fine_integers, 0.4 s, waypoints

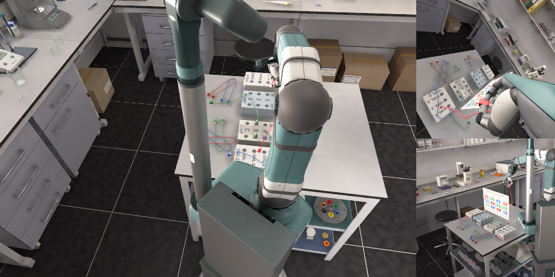R 383 220 498, -5 -21 -98, 70 69 -18, 1, tips 18 34 106, 19 57 108, 7 45 63. Base. Camera -366 -159 1173, 46 45 -76, 66 -75 -5
38280,22013,49835,11731,28573,-3260,134,1779,3437,10644,1851,5682,10845,655,4460,6337,0,0,0

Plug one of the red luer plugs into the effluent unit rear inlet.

38286,22196,49827,11735,28574,-3255,0,1923,5106,9675,2162,4119,9755,656,4462,6329,-1,0,4
